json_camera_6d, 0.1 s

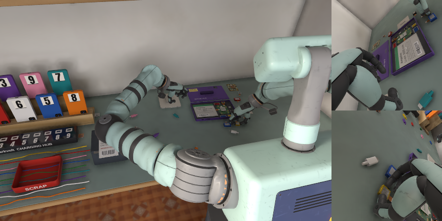R 315 62 1009, -2 78 63, -100 1 -4, 8, tips 14 25 91, 15 54 92, 5 36 62. L 57 -44 1021, 14 71 69, -87 42 -26, 19, tips 14 -17 90, 14 -62 91, 6 -37 62. Base. Camera 683, 1 -77 -63
{"right": {"position": [0.315, 0.062, 1.009], "rotation": [0.036, 0.631, -0.775, -0.999, 0.009, -0.038], "gripper": 0.008, "thumb": [0.014, 0.025, 0.091], "index": [0.015, 0.054, 0.092], "middle": [0.005, 0.036, 0.062]}, "left": {"position": [0.057, -0.044, 1.021], "rotation": [0.472, 0.562, -0.680, -0.870, 0.422, -0.255], "gripper": 0.019, "thumb": [0.014, -0.017, 0.090], "index": [0.014, -0.062, 0.091], "middle": [0.006, -0.037, 0.062]}, "base": [0.000, 0.000, 0.000]}

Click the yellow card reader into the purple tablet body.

{"right": {"position": [0.315, 0.062, 1.009], "rotation": [0.036, 0.631, -0.775, -0.999, 0.010, -0.038], "gripper": 0.000, "thumb": [0.014, 0.028, 0.090], "index": [0.015, 0.049, 0.092], "middle": [0.005, 0.036, 0.062]}, "left": {"position": [0.057, -0.044, 1.021], "rotation": [0.472, 0.562, -0.680, -0.870, 0.422, -0.255], "gripper": 0.019, "thumb": [0.014, -0.017, 0.091], "index": [0.014, -0.062, 0.091], "middle": [0.006, -0.037, 0.062]}, "base": [0.000, 0.000, 0.000]}
